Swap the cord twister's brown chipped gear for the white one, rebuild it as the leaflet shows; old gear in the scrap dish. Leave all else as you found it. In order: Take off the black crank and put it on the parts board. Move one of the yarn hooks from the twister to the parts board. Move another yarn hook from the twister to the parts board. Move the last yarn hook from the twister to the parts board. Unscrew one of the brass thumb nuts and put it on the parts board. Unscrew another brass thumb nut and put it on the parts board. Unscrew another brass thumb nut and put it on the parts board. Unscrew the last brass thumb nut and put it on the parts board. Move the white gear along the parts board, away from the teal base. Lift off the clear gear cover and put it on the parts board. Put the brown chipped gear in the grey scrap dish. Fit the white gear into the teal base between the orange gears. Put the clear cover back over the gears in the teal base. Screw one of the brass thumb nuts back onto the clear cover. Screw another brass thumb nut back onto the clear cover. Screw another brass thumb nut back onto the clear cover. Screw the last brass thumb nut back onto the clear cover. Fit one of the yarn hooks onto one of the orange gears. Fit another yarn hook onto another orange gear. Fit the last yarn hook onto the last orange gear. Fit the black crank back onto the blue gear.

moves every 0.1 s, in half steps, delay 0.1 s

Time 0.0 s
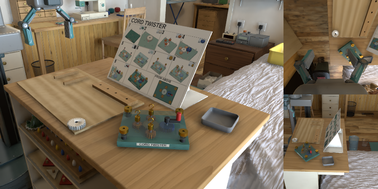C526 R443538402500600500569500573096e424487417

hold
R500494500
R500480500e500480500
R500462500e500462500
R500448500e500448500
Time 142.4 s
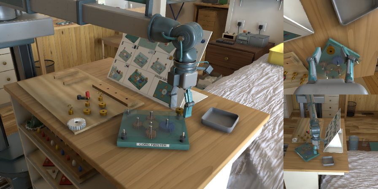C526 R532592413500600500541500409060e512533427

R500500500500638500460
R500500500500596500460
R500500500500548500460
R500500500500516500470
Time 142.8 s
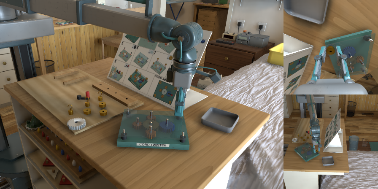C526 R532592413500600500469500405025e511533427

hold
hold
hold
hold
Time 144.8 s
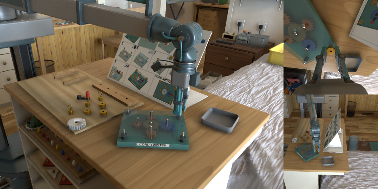C526 R532592413500600500542500591023e512533427

R500500500500354500500
R500500500500354500500
R500500500500354500500
R500500500500354500500
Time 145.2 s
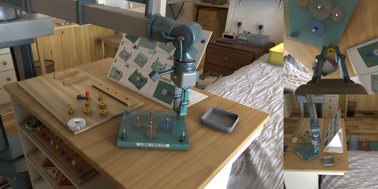C526 R532592413500600500455500590023e511533427

R500500500500354500500
R500500500500354500500
R500500500500354500500
R500500500500370500537
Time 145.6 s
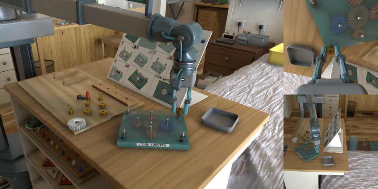C526 R532592413500600500402500521023e511533427

R500500500500454500500
R500500500500548500500
R500500500500614500500
R500500500500640500500
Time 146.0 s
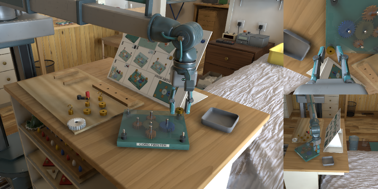C526 R532592413500600500400500504041e511533427

R500500500500644500500
R500500500500646500500
R500500500500646500500
R500500500500646500500
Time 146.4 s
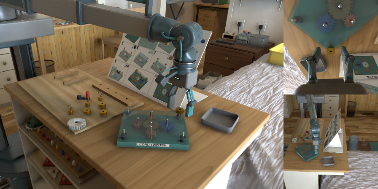C526 R532592413500600500440500580060e511533427

R500500500500646500500
R500500500500646500500
R500500500500646500500
R500500500500644500500
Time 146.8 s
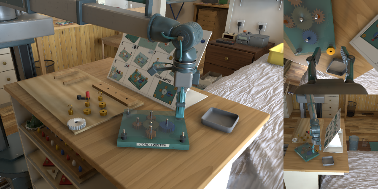C526 R532592413500600500514500599060e511533427

R500500500500644500500
R500500500500646500500
R500500500500646500500
R500500500499646498500
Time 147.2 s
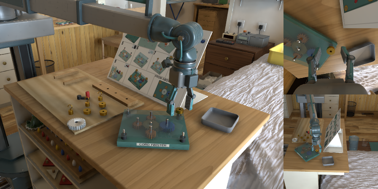C526 R532592413500600500591500541060e512533427

R500500500499646498500
R500500500500646500500
R500500500502646499500
R500500500502644499500
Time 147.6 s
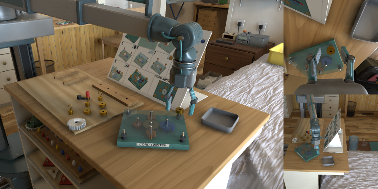C526 R532592413500600500589500454060e511533427

R500498500500644500500
R500498500500646500460
R500500500500646500460
R500500500500638500460
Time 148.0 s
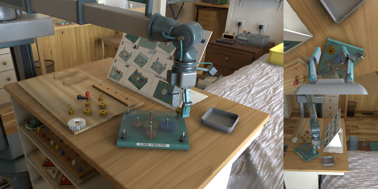C526 R532592413500600500519500402060e512533427

R500500500500596500500
R500500500500548500460
R500500500500514500460
hold
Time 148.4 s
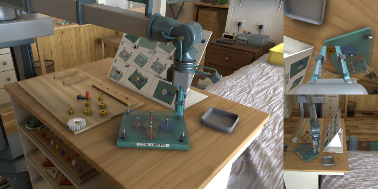C526 R532592413500600500467500405026e511533427

hold
hold
hold
R500500500500450500500
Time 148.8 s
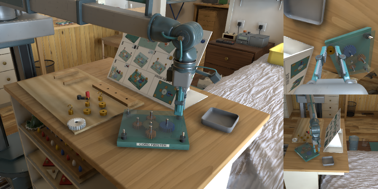C526 R532592413500600500467500406024e511533427

R500500500500400500500
R500500500500366500500
R500500500500358500500
R500500500500356500500
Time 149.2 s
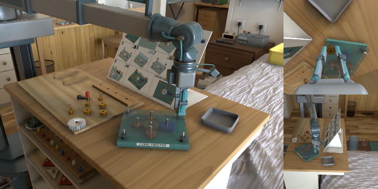C526 R532592413500600500524500403024e511533427

R500500500500354500504
R500500500500354500500
R500500500500354500500
R500500500500354500500
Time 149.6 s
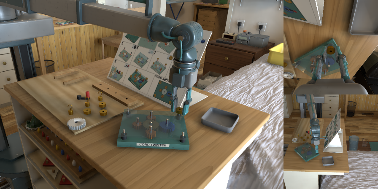C526 R532592413500600500591500458025e512533427

R500500500500354500500
R500500500500354500500
R500500500500354500500
R500500500500354500500
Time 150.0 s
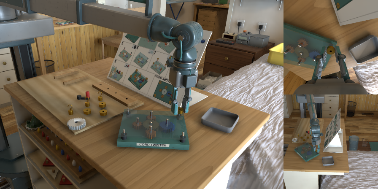C526 R532591413500600500589500545025e511533427

R500500500500354500500
R500500500500354500500
R500500500500354500500
R500500500500354500500
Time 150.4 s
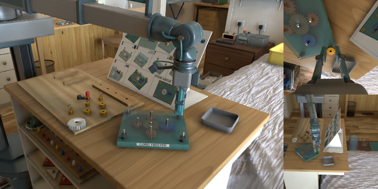C526 R532591413500600500521500598025e511533427

R500500500500354500500
R500500500500354500500
R500500500500354500500
R500500500500354500500
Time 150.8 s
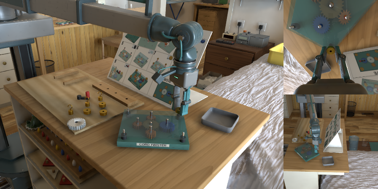C526 R532591413500600500445500584025e511533427

R500500500500356500500
R500500500500356500500
R500500500500370500535
R500500500500452500500
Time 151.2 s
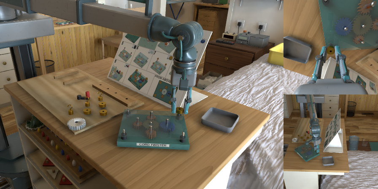C526 R532591413500600500400500499025e511532427

R500500500500548500500
R500500500500616500500
R500500500500640500500
R500500500500644500500
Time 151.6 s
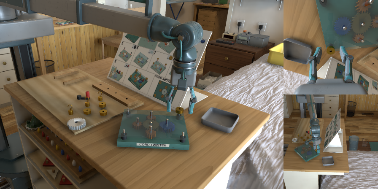C526 R532591413500600500403500526060e511532427

R500500500500644500500
R500500500500646500500
R500500500500646500500
R500500500500646500500
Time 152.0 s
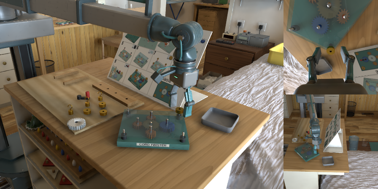C526 R532591413500600500459500591060e511532427

R500500500500646500500
R500500500500646500500
R500500500500646500500
R500500500500644500500
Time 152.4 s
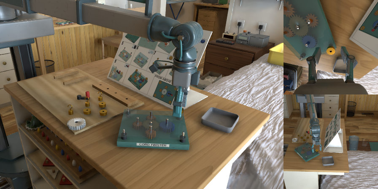C526 R532591413500600500546500589060e511532427

R500500500500644500500
R500500500499646498500
R500500500499646498500
R500500500500646500500
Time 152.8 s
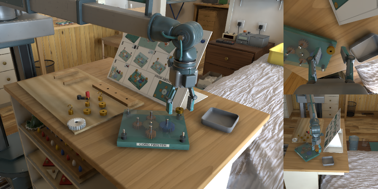C526 R532591413500600499598500519060e511532427

R500500500502646499500
R500500500502646499500
R500500500500646500500
R500500500500644500500
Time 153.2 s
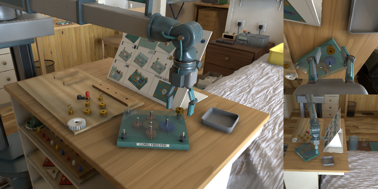C526 R532591413500600500576500435060e511533427

R500500500500644500460
R500500500499646498460
R500500500500638500460
R500500500500596500460
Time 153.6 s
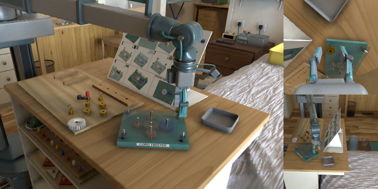C526 R532591413500600500497500400048e511533427

R500500500500548500460
R500500500500516500471
hold
R500500500500500500500
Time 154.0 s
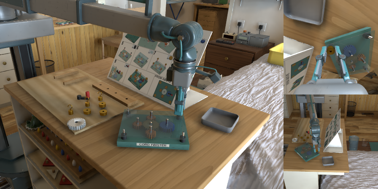C526 R532591413500600500466500406024e511533427

hold
hold
R500500500500452500500
R500500500500406500500
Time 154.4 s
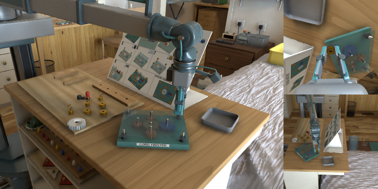C526 R532591413500600500468500405023e511533427

R500500500500374500500
R500500500500366500500
R500500500500364500500
R500500500500364500500
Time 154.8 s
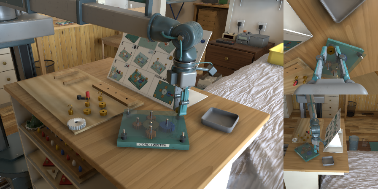C526 R532591413500600500540500409023e511533427

R500500500500364500500
R500500500500362500500
R500500500500362500500
R500500500500362500500
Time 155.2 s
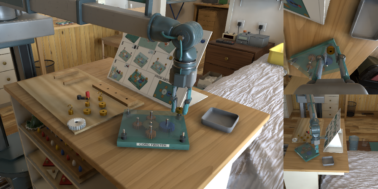C526 R532591413500600500595500469023e511532427

R500500500498364501500
R500500500498364501500
R500500500500364500500
R500500500500362500500
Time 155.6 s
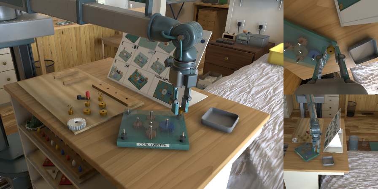C526 R532591413500600500586500550023e511532427

R500500500500362500500
R500500500500362500500
R500500500500364500500
R500500500500364500500
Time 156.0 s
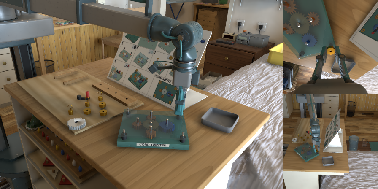C526 R532591413500600500530500596023e511532427

R500500500500364500500
R500500500500362500500
R500500500500362500500
R500500500500362500500
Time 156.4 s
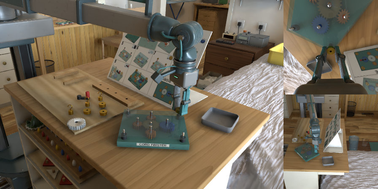C526 R532591413500600500440500580023e511532427

R500500500500364500500
R500500500498364501500
R500500500498364501500
R500500500500370500500
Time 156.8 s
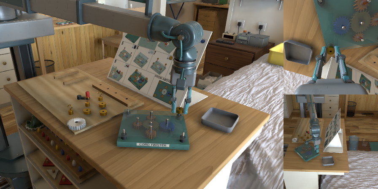C526 R532591413500600500400500508023e511532427

R500496500500410500500
R500494500499454498500
hold
hold
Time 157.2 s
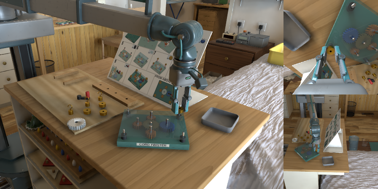C526 R532591413500600499409500459023e511532427

hold
hold
R492476503500510500500
R481456507500526500500
R455456516500562500500
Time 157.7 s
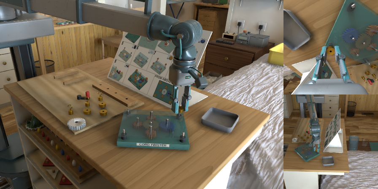C526 R532590413501600499408500460023e511531427

R430474525502596499500
R413492529502620499500
R409498530502628499500
R407502531503630501500
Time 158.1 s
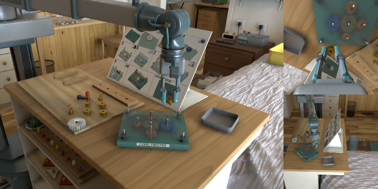C526 R522584417501600499400501509023e500526431

R407502531503632501500
R407504531501632502500
R408504533501632502500
R408504533501632502500
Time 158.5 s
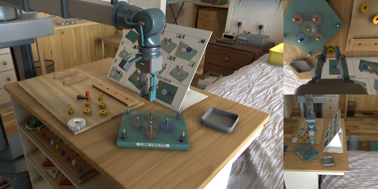C526 R505584422501600500438501578023e484526437

R409506532500632500500
R409516530500630500500
R414532528500624500500
R435556521503592501500
